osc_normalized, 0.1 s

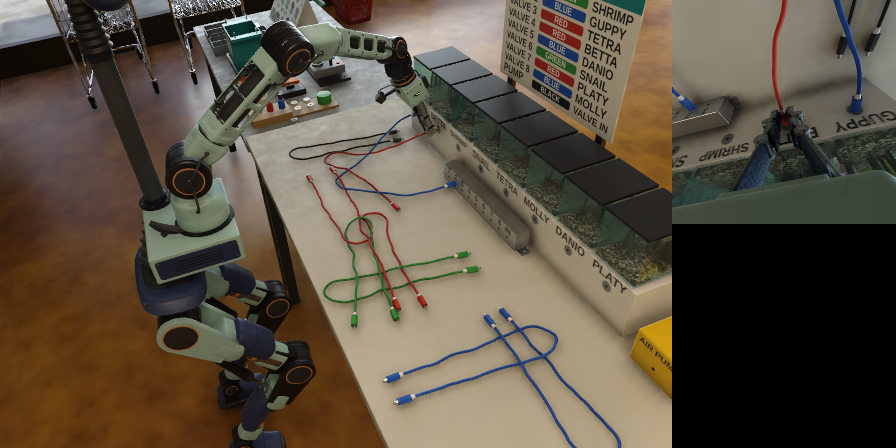R 713 128 100, 39 0 -92, -1 100 -1, 13. Base. Camera 72 -1158 929, 19 75 -63, 94 -33 -10

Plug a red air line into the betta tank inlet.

[0.015, -0.001, 0.000, 0.000, 0.000, 0.000, 1.00, 0.000, 0.000, 0.000]
